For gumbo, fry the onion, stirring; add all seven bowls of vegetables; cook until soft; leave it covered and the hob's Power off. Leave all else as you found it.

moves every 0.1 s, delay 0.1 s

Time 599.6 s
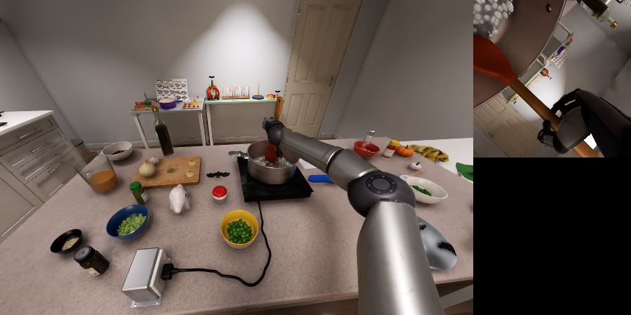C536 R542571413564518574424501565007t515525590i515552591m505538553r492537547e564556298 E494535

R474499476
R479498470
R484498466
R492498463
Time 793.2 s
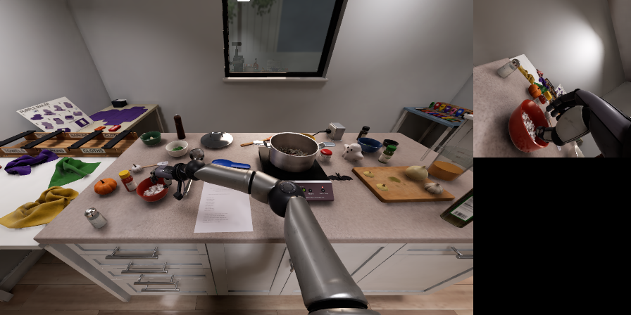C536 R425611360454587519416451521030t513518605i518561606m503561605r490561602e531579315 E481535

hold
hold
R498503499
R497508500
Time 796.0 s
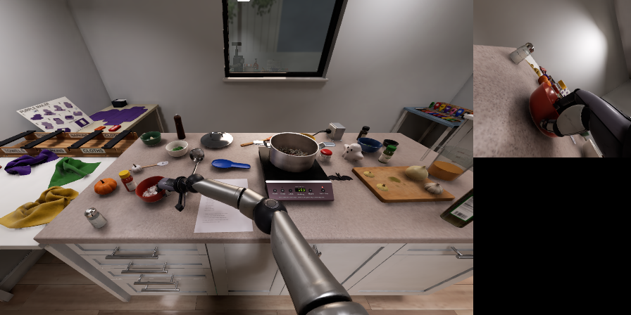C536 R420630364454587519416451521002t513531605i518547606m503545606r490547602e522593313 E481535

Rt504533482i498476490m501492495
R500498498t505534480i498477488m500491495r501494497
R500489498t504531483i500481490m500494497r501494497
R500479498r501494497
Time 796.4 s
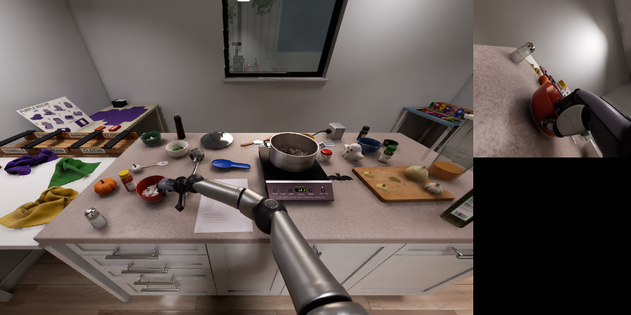C536 R420630364454587519415451521000t514532604i517543605m503542603r489542603e522593313 E481535

R501469498t503534479i498479489r501495497
R503464497t504537476i498477487m501493496r501494497e509481504
R504461496t505540472i498474485m501492495r501494497
R505461495
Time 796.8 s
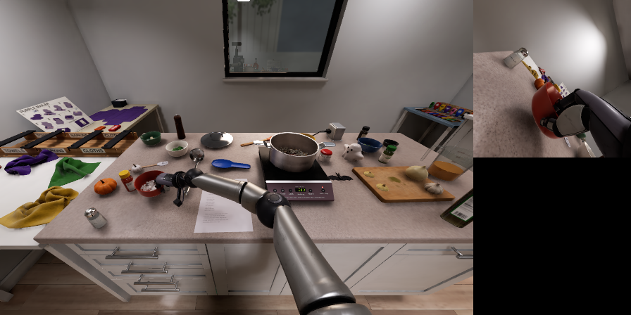C536 R421622363454587519415451521000t514533604i517544606m504543604r489542602e524588314 E481535

R505466496t504539473
R504475496
R502485497
R501492498
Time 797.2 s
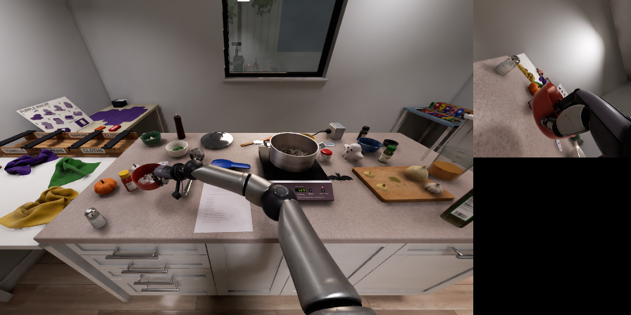C536 R422612363454587519415451521000t515533604i517543606m507542603r489541602e527582315 E481535

R500496498
hold
hold
hold
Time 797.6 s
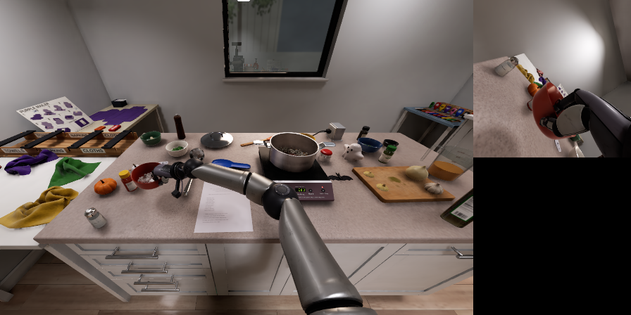C536 R422611362454587519415451521000t515533604i517543606m507542603r489541602e527581315 E481535

R506494500500502501500r501494497
R513488503499504502500
R528477507498508503500
R540469510497512504500
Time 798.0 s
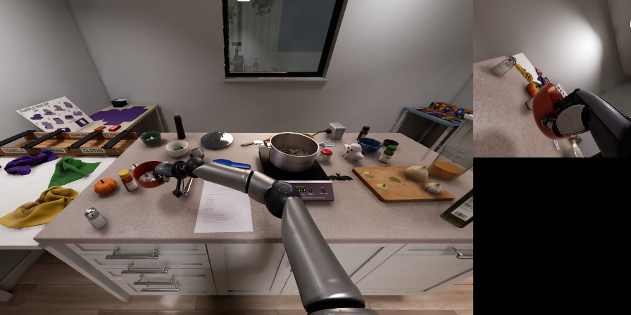C536 R425609363454587520416450523000t515533604i517543606m507542603r489540602e529579315 E481535

R551460512497515504500t503539473r502493497e545460496
R556457513496516505500e548459491
R559455514496517505500e548464488
R559454515496518506500
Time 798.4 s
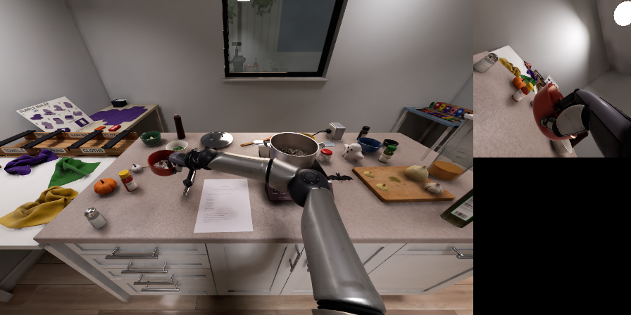C536 R439598368454585524423448537000t515533604i517543606m507542603r489539602e541568314 E481535

R560455515496518505500
R560457515496518505500
R561460516496518505500
R563465516496519506500e539492482
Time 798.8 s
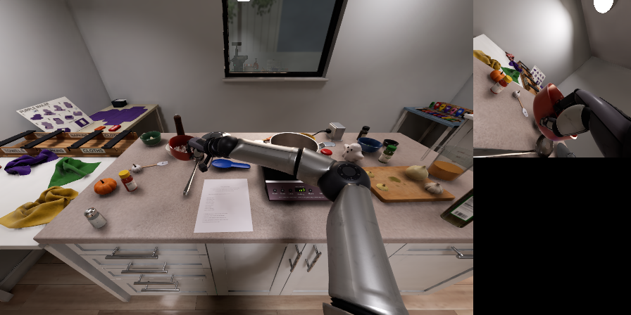C536 R456586372454584528433446551000t515533604i517543606m507542603r489539602e555559310 E481535

R564470517496520506500e538497482
R566476517495520506500t502539473m498492496r502493496e536501482
R568481518495521506500e534503482
R569487518495521506500e532506482
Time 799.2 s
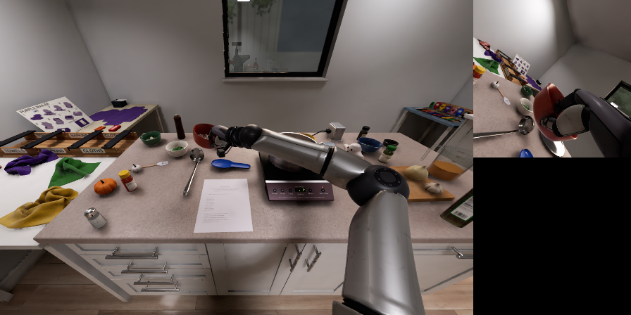C536 R476577379455583533449446567000t515533604i517543606m507542603r490539601e567557304 E481535

R571492519495521506500t501539473m497492495r501495497e531508482
R571496519495521506500e529510482
R572497519496522506500e526510483
R572498519496522506500e523511484
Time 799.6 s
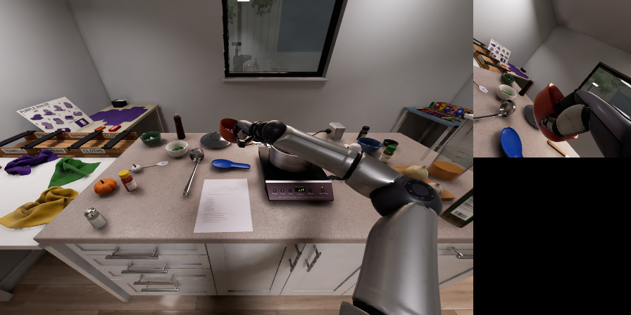C536 R500574386458582538471448580000t515533604i517543606m507541603r490538601e577559298 E481535

R572498519496522506500
R573498519495522506500
R573499519495522506500
R571498519495522506500
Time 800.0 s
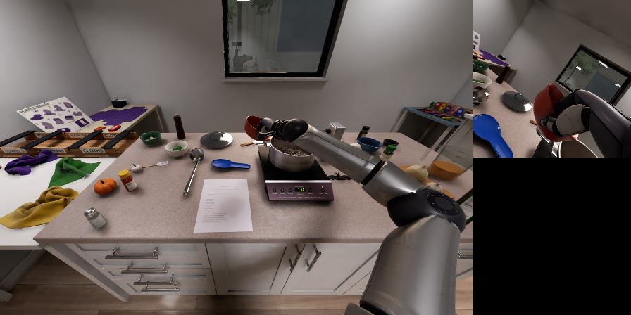C536 R520573392462582543492451587000t515533604i517543606m507541603r490539601e583562294 E481535

R563498517495520508500
R553498514495516511500
R536499509496511516500
R522498505496506520500
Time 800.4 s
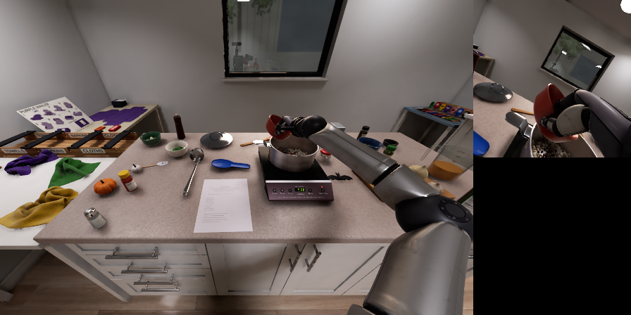C536 R540574398465582546515457589000t515533604i517543606m506541603r490538601e586563291 E481535

R511499501497503523500
R505498500497501525500
R503498499498500525500
R504497499498500526500
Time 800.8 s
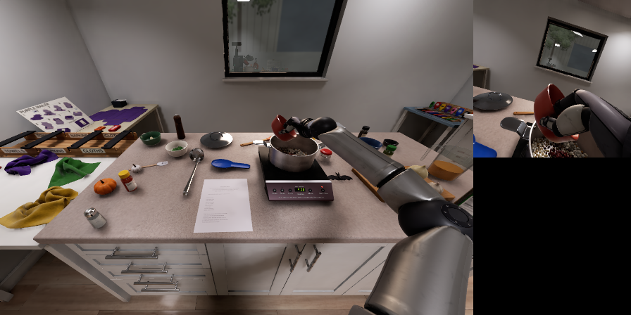C536 R546573400447572544529467590000t515533604i517543606m506541603r490538601e588565290 E481535

R506497499497500526500
R506496500497500526500
R508495500497500526500t500539473i497474485
R509495500497500526500
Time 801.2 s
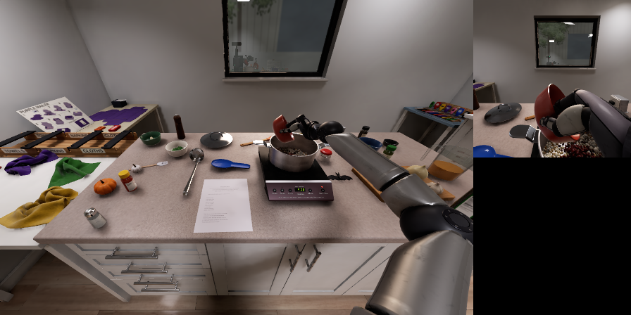C536 R547572400429556541537480591000t515533604i517544606m506541603r490538601e589568289 E481535

R510494500498500526500
R512495500498500526500
R513495500498500526500
R515495500497500526500
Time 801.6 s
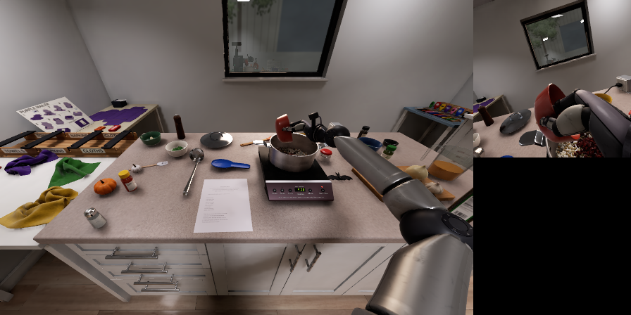C536 R550571400415536540540494591000t515533604i518544606m506541603r490538600e590570289 E481535

R516495501497500526500
R517496501497500526500
R517497501497500527500
R517498501497500527500
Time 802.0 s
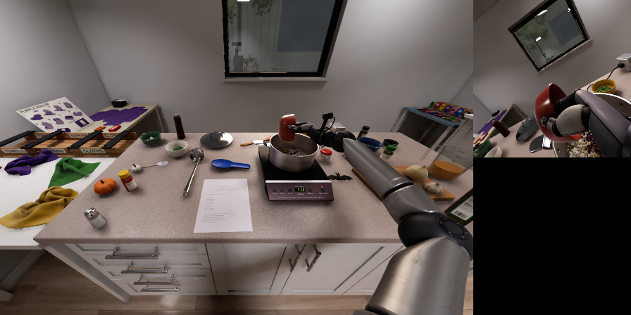C536 R555569401409513539540509591000t515533604i518544606m506541603r490538600e591573288 E481535

R518499500497500527500
R518500500497500526500
R518501500497500526500t499539473
R517502501497500526500
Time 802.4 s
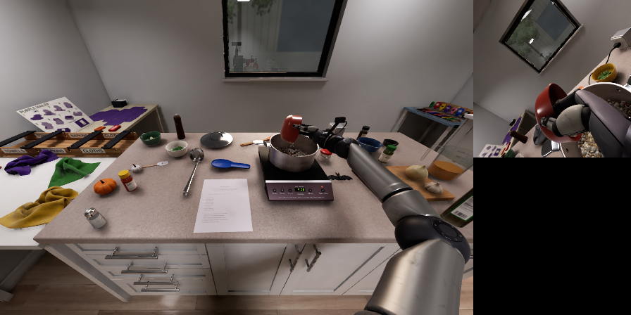C536 R561569401409488539535523591000t515533604i518544606m506541603r490537600e591576288 E481535

R517503501497500527500
R517504501498500526500
R516504501498500525500
R514503501498501522500
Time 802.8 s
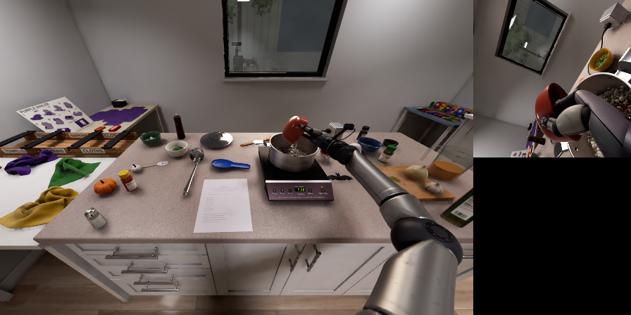C536 R566569402415464539527535590000t515533604i518543606m506541603r490537600e591579289 E481535

R511502500498501519500
R508501500498500515500
R506500499499500510500t498539473e498508502
hold
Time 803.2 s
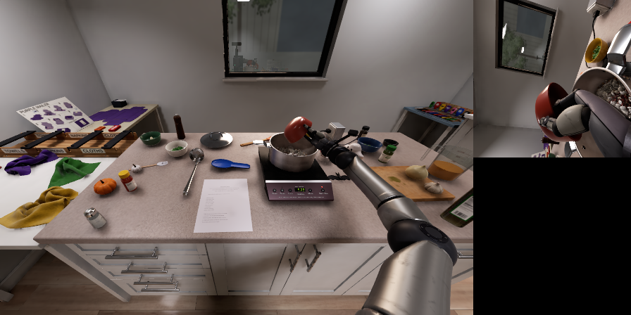C536 R570570403424449541519542588000t515533604i518543606m506541603r490537600e590581289 E481535

R499499499500500501500
R496498499501500496500
R491496498502500489500
R487495497503500483500
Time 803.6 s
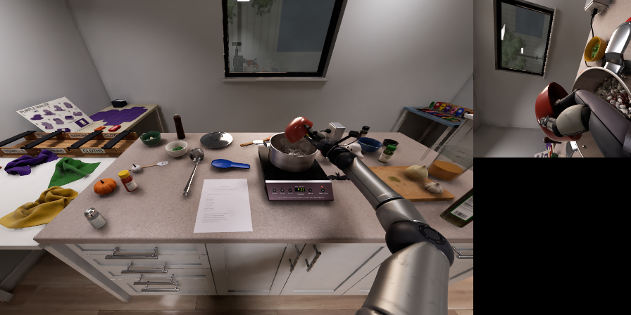C536 R571570403425449541519543588000t515533604i518543606m506541603r490538600e590583289 E481535

R482493496503500476500
R478492496504500470500
R476492495505500465500
R474492495505500462500
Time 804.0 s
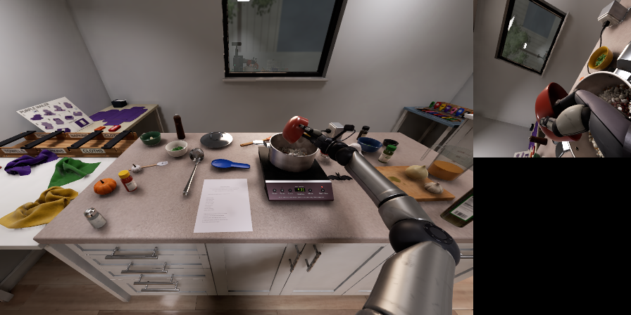C536 R565569402414468540529534590000t515533604i518543606m506541603r490538600e590580289 E481535

R474493495505500461500
R474494496506500460500
R474497496506500460500
R475499496506500459500
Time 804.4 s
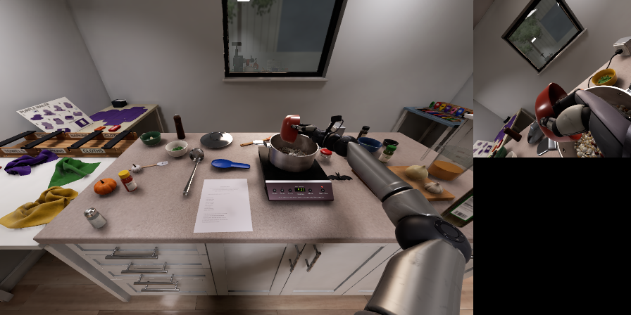C536 R557569401408504538539514591000t515533604i518543606m506541603r490538600e591576288 E481535

R476501496506501459500
R477501495506501459500
R479502496506500459500t497539473r501497498
R482501496506500459500e495488504
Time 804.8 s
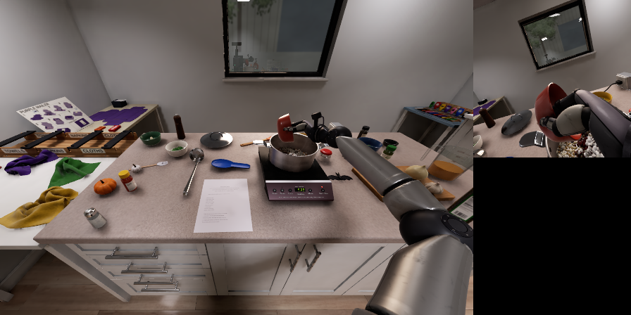C536 R551571400415536540540494591000t515533604i518543606m506541603r490538600e590571288 E481535

R486501497506500459500
R488500497506500460500r500498498
R491499498505501461500
R494499498505501463500
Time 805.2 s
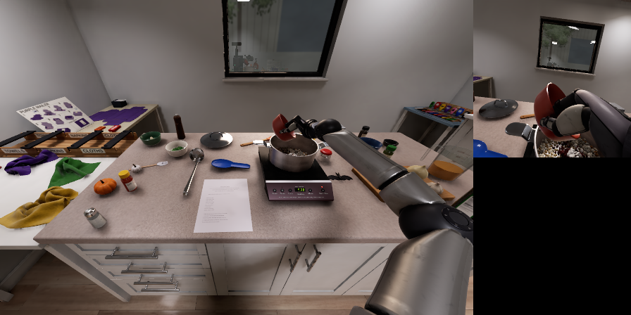C536 R546573400441568543531470590000t514533604i518543606m507541603r491539600e589567290 E481535

R495498498504501469500
R497499498503500477500
R498499498502500486500
R499499499
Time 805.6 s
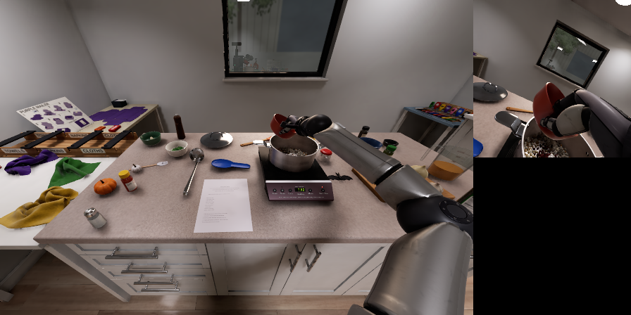C536 R546573400465582546520458589000t514533604i518543606m507542603r490540601e587564291 E481535

R499498499501500497500
hold
hold
hold
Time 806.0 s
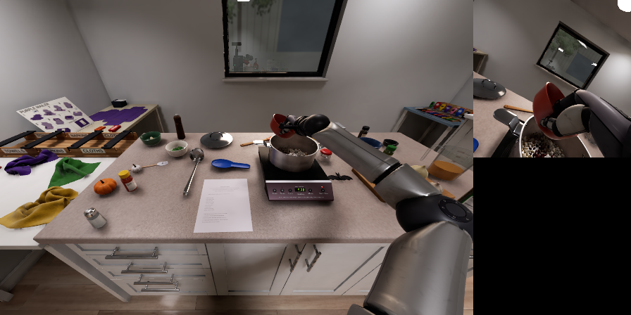C536 R546573400469583547519457588000t514533604i518543606m507542603r490541601e586563291 E481535

hold
hold
hold
hold
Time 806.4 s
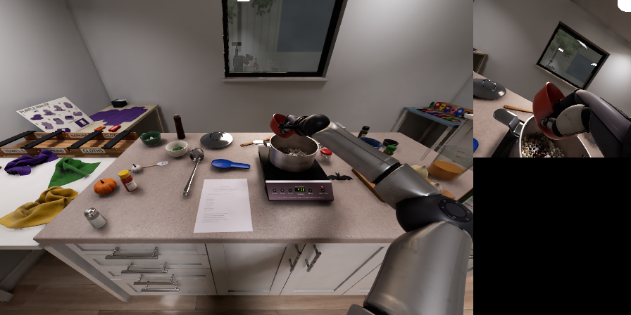C536 R546573400469583547519457588000t514533604i518543606m507542603r490541601e586563291 E481535

R490498496501497499500
R480498493502494498500
R462498488504489497500
R447499484505484496500
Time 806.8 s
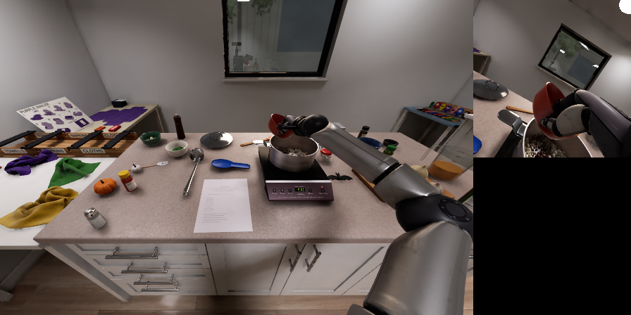C536 R543573399468583546515456589000t514533604i518543606m507542603r490541601e586563291 E481535

R436499481505481495500e494499506
R430499479506479494500
R428499478506478494500
R427499478506477494500
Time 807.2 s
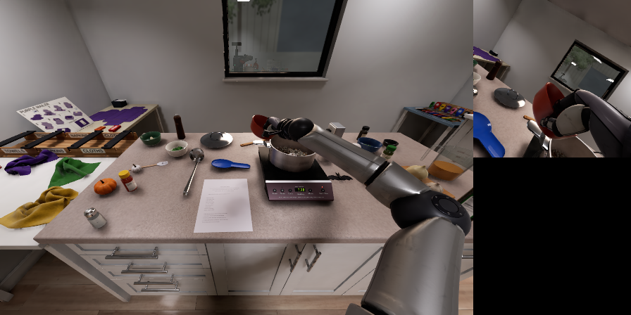C536 R524573393463582544495451587000t514533604i518543606m507542603r490541601e584562293 E481535

R427499478506477495500
R427499478506477495500
R427500478506478495500
R428501478506478494500e473493518
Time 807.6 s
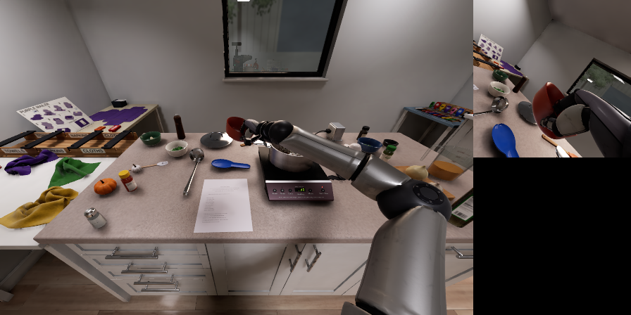C536 R501574387458582540472447580000t514533604i518543606m507542603r490541601e579559297 E481535

R428504478506478494500e470495519
R430507479506478495500e468499520
R431513480506479495500
R433518480506479495500
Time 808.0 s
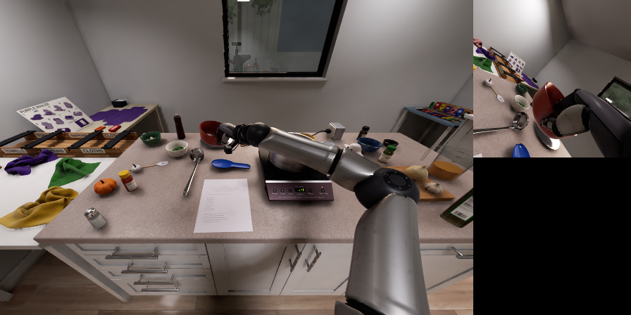C536 R479575380455582534451445568000t514533604i518543606m507542603r490541601e570557302 E481535

R435524480505480495500
R437530481505481496500
R439535482505481496500
R440539482505481496500
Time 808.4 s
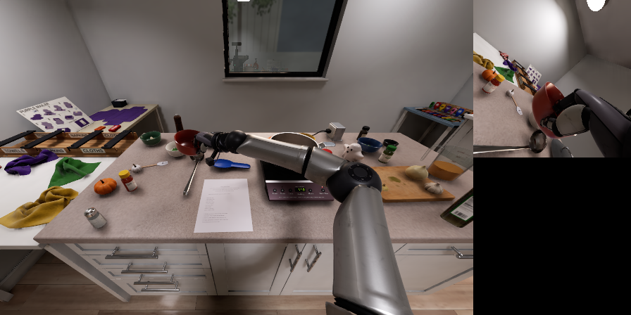C536 R459583374452583528435445552000t514533604i518543606m507542603r490541601e559558308 E481535

R440542482505482496500e458535518
R440543482505482496500e455542516
R440543482506482496500e453548512
R442543482506482496500
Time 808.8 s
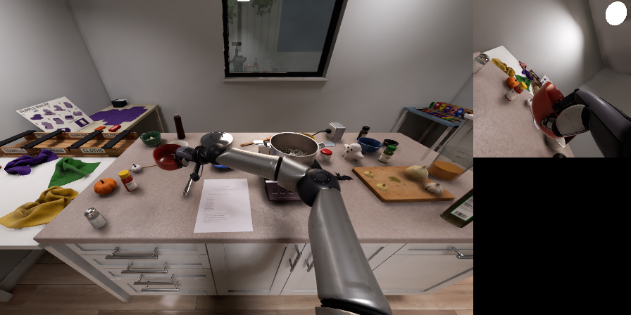C536 R441596369451584523424446536000t514533604i518543606m507542603r490541601e546567314 E481535

R446544484505483496500t499539473m498490494r501494497
R453545486504486497500
R465547490503490498500m498492496
R477547494502494499500m501498500r500495497
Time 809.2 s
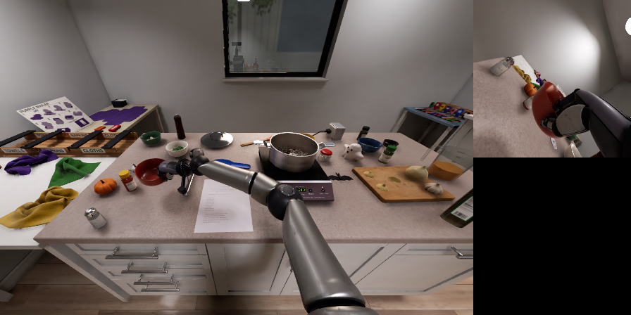C536 R425611365451585518417448519000t513533604i518543606m502542603r491542601e531582315 E481535

R487543497m501501501
R494537499
R497530499i496475485m501496498r501492496
R499523499t500531482i497480490m501496498r501493497
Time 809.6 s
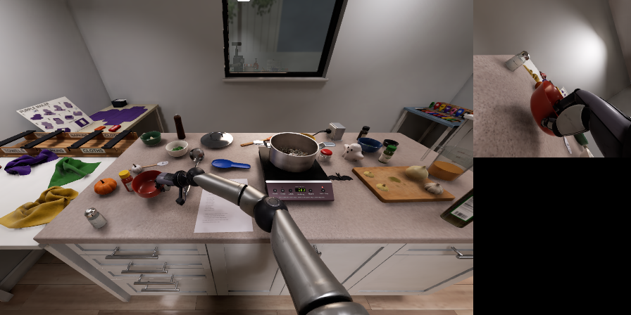C536 R420624364451586517415449515000t512534604i518543606m503544605r490544602e523592313 E481535

R500515499t498511495i499493497m500498499r501497499
Rt500499500i500501500m500501500r500501500
Rt500498500i500502500m499503500r500502500
Rt500498500i500503500m500504500r500503500
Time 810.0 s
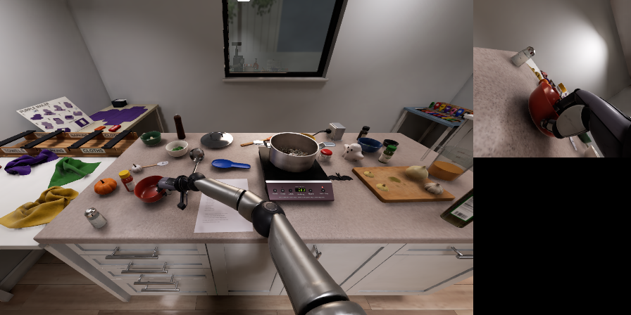C536 R420629364451586517416449516001t513531604i518545606m503544605r490545602e521595312 E481535

Rt500497499i500504499m500505500r500504500
Rt499489500i500516500m500512501r500509499
Rt499488500i500515500m500512501r500509500
Rt499492501i500510500r500510500
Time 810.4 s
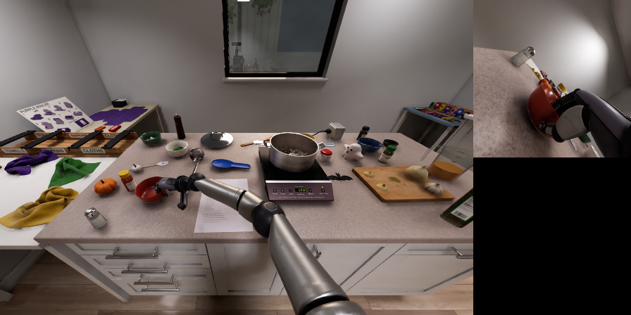C536 R420629364451585518416449516016t513524604i518554606m503553605r490552602e521596312 E481535

Rt500497500m501504500
Ri500499500
hold
hold
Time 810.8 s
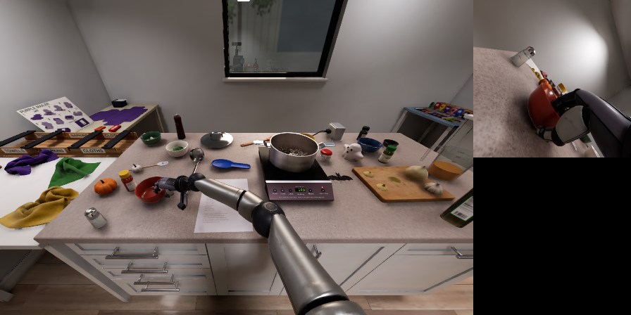C536 R420629364451585518416449515027t513519604i518559606m503559605r490559602e521596312 E481535

hold
hold
hold
hold
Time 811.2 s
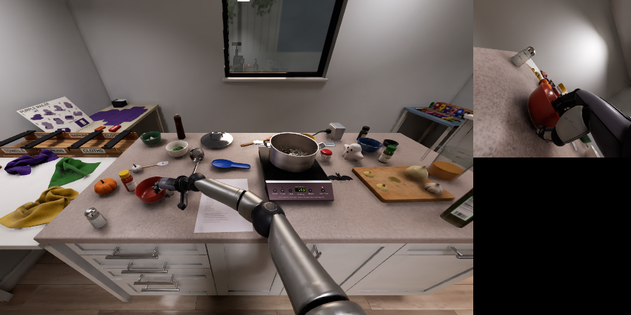C536 R420629364451585518416449515027t513519604i518559606m504559605r490560602e521596312 E481535

hold
R501493498
R503485497
R507472494
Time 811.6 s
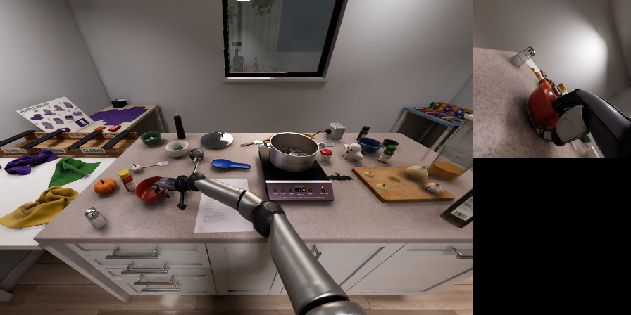C536 R420629364451585518416449515027t513519604i518559606m504559605r490560602e521596312 E481535

R510459492e521475508
R513445490
R514437490
R511437492
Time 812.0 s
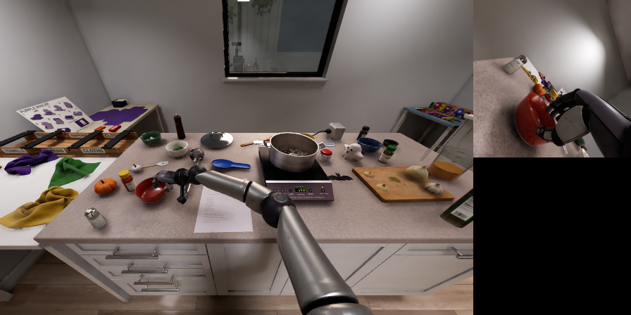C536 R423616362451585518416448515027t513519604i518559606m504559605r490560602e527589314 E481535

R507444494
R503462496
R501478497
hold
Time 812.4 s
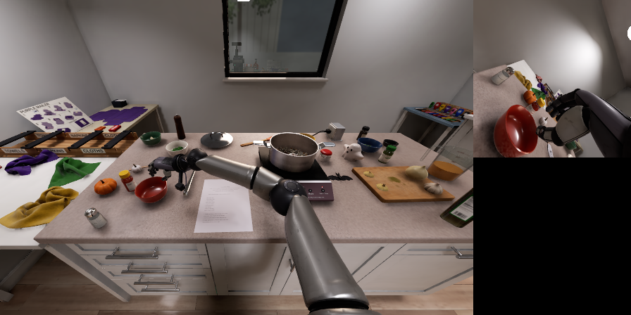C536 R425601361451585518416449515027t513519604i518559606m504559605r490560602e532577315 E481535

hold
R499498499
hold
hold
